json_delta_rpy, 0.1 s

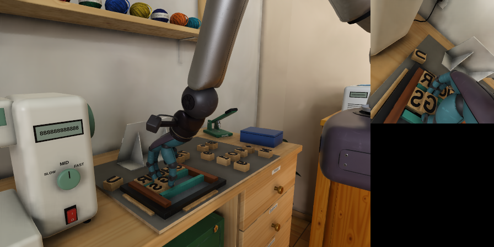R 484 175 807, 0 -1 -100, 100 -2 0, 37, tips 14 19 124, 24 71 125, 6 72 125, -10 43 55, -22 42 51. Base. Camera 63 521 1062, 69 -70 -20, -72 -70 -1

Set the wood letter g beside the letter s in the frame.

{"arm": {"position": {"x": -0.2, "y": 0.0, "z": 0.5}, "grip": 0.24, "thumb": {"thumb_x": 0.0, "thumb_y": -6.1, "thumb_z": 1.0}, "index": {"index_x": 0.4, "index_y": 3.3, "index_z": 1.2}, "middle": {"middle_x": 0.4, "middle_y": 3.4, "middle_z": 1.1}}}
